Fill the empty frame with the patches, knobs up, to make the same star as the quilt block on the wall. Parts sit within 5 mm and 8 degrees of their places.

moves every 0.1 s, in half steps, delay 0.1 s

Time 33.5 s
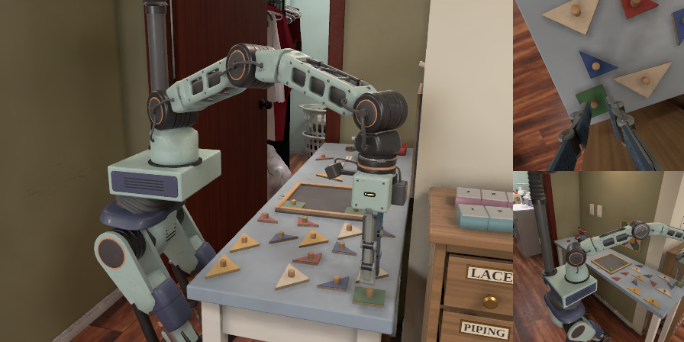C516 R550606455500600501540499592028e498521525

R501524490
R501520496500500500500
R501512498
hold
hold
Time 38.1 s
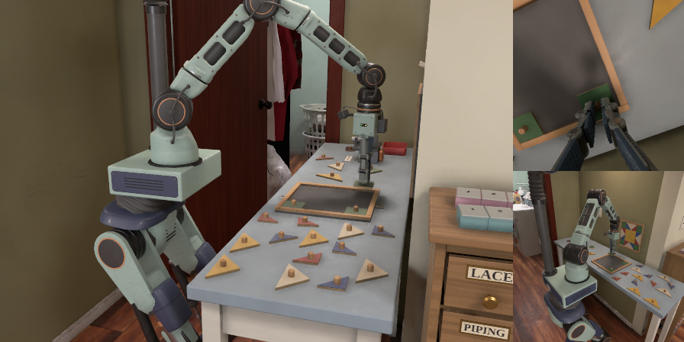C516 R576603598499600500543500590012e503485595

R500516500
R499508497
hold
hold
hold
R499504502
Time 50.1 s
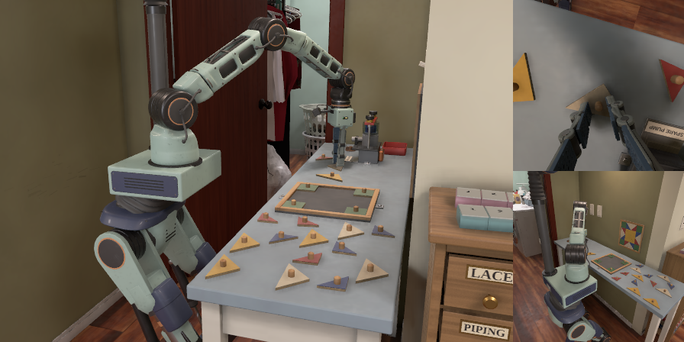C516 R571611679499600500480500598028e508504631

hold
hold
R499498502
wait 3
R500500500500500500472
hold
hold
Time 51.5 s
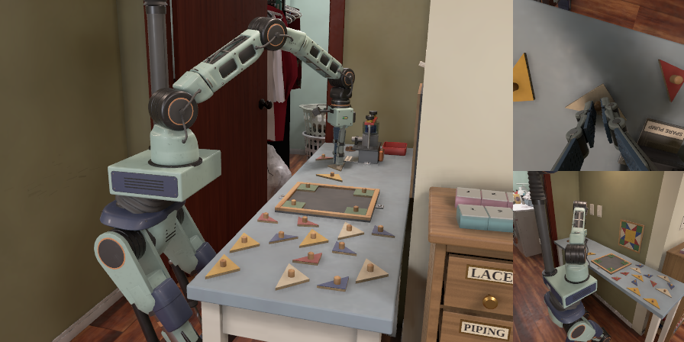C516 R571611679499600500480500598012e508504631

R500466494
R498460480
R499464460500502500500
R499470439
R502480418
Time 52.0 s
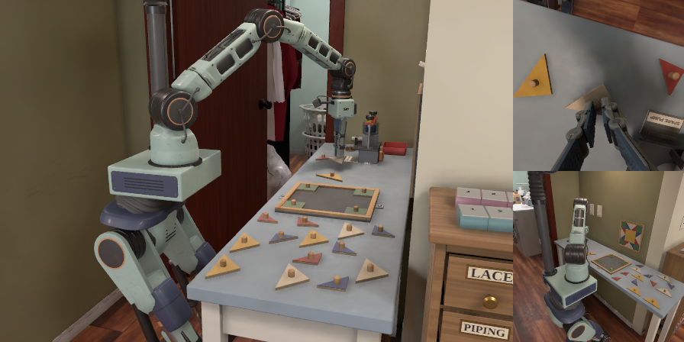C516 R571602673500600500480500598012e505498627

R500492405
R500500399499502502500
R498500396
R498500396
R499500394
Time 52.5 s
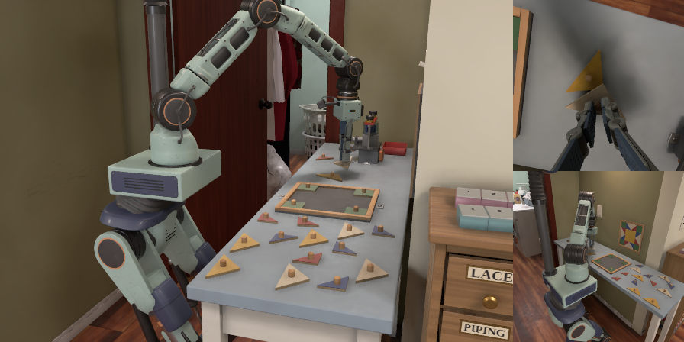C516 R571600647499600500481500598012e503489614

R500500397
R500500397498502499500
R498500396
R500498397500502500500
R500500397
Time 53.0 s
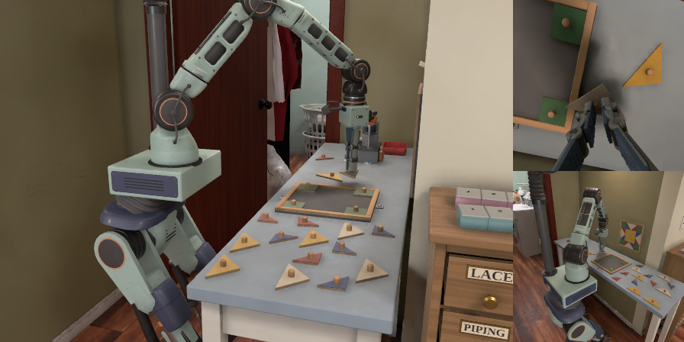C516 R571600619500600500482500598012e500483601

R498500396499502502500
R498500396
R500500397498502499500
R500500403
R500500418
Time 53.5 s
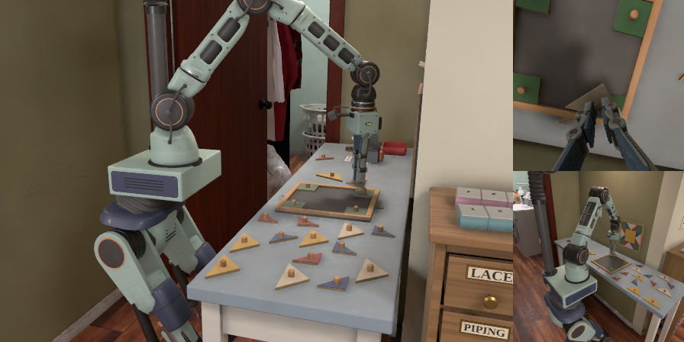C516 R572600591499600500484499599012e499481589

R500506435
R499514458
R499520477
R499522491
R501516498
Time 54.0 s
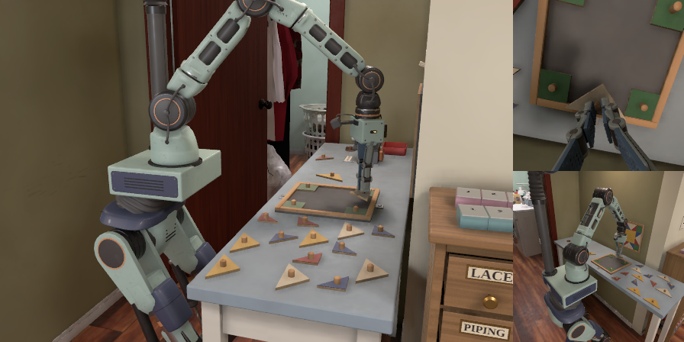C516 R572604578499600500484500599012e500483583

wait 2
R500500500
hold
R500504500
R500510500
R500514500
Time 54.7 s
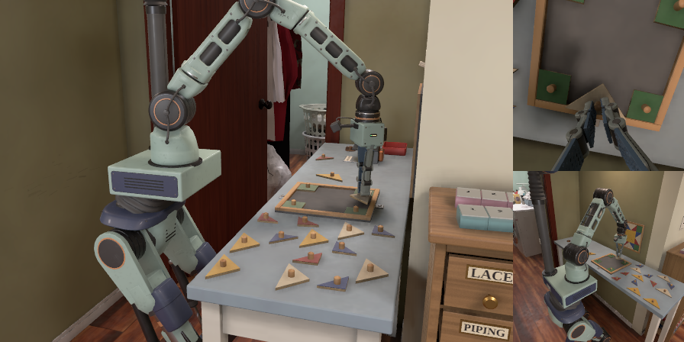C516 R572605578500600500484500599012e501483583

R500516500
R500514500
R503512499
hold
R503502499
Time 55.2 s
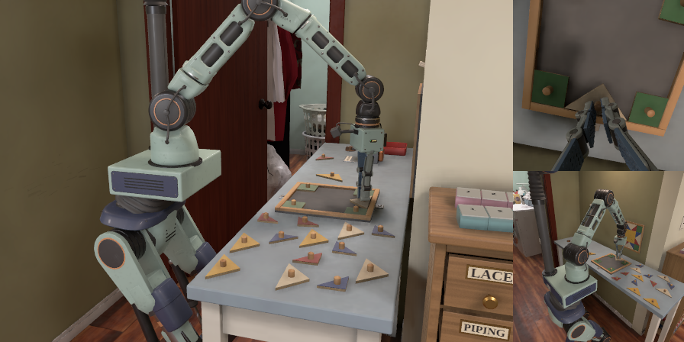C516 R572609578499600500484500599012e503485583

hold
hold
R500500500500500500516
hold
hold
hold
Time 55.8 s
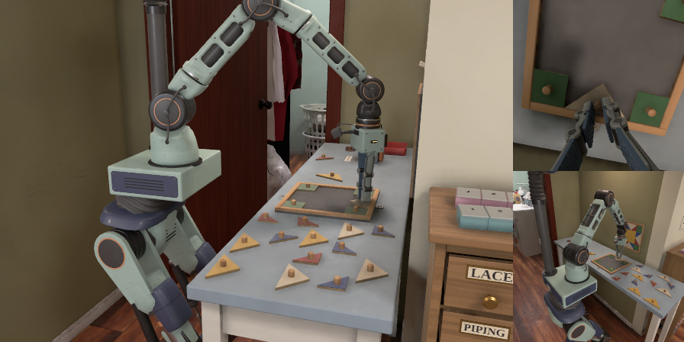C516 R572609578500600500484500599020e503485582

R500498500
R500486500
R501472498
R497468484
R494474467
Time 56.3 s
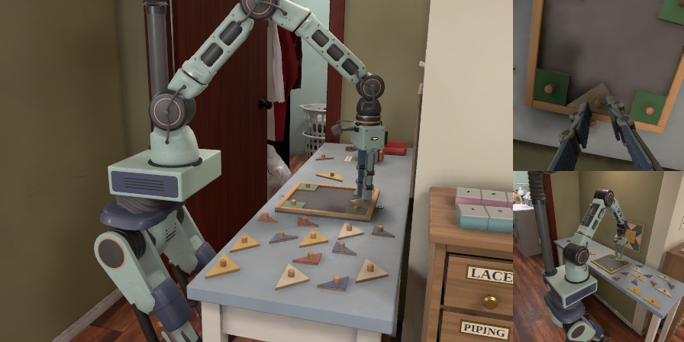C516 R572606578500600500484500599028e502484582

R489486444
R486494422
R481500405
R481500399500498500500
R480500394
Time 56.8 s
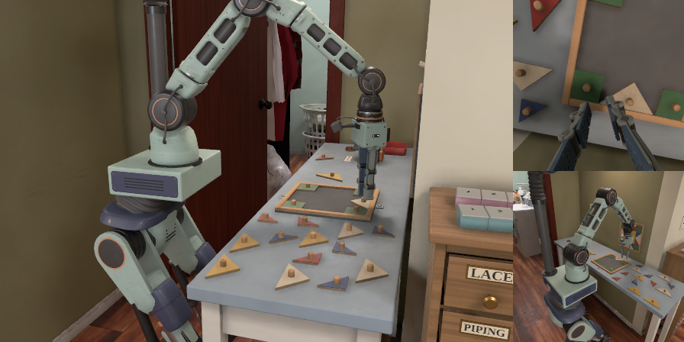C516 R570603561500600500484500599028e499483576

R479500392
R480500394500498500500
R480500394
R480500394
R478500394
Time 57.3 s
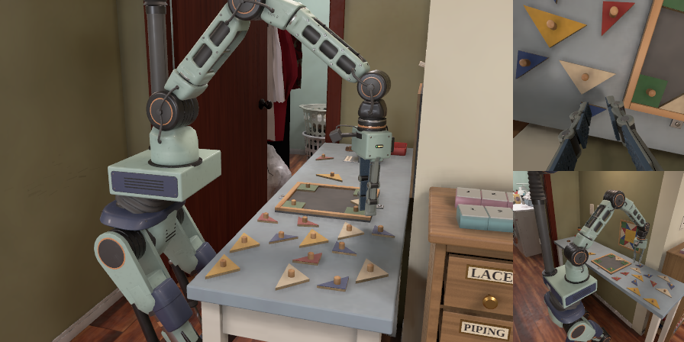C516 R565603533500600501482499598028e497485563

R480500394
R479500392498498499500
R480500394
R480500394
R480502401500498500500
